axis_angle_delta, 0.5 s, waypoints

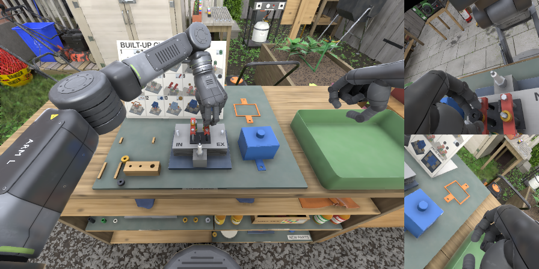R 369 -326 248, 0 -1 -100, 97 26 -1, 9, tips 17 29 107, 18 64 108, 6 44 74, -10 40 66, -21 39 59. L 463 -17 145, -1 -1 -100, 90 44 -1, 14, tips 15 -32 124, 24 -60 125, 6 -60 125, -10 -43 56, -22 -42 51. Base. Head 0 45. Camera 72 -3 496, 68 0 -73, 0 -100 0

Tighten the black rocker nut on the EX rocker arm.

right position: 0.1 0.0 0.1; rotation: 0.73 -0.29 -0.62 0.1; gripper: 0.9; thumb: 0.1 0.0 0.0; index: 0.0 0.0 0.0; middle: 0.0 0.0 0.0; ring: 0.0 0.0 0.0; little: 0.0 0.0 0.0
left position: 0.0 0.0 -0.2; rotation: 0.03 0.00 1.00 37.7; gripper: 2.1; thumb: 0.0 0.4 0.0; index: 0.0 -0.4 0.0; middle: 0.0 -0.4 0.0; ring: 0.1 0.1 0.1; little: 0.0 0.0 0.0
base: 0.0 0.0 0.0
